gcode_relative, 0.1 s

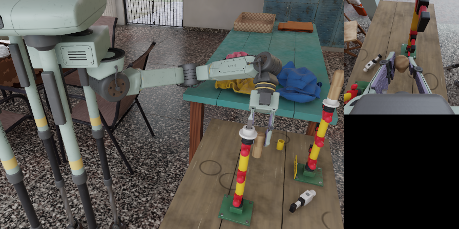R 715 -199 190, -18 -68 -71, -97 25 0, 30. Base. Camera 463 -884 697, -2 85 -52, 100 1 -2

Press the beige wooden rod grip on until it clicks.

G91 G1 X-0.9 Y-0.3 Z21.6 A0.0 B0.0 C0.0 S0.0
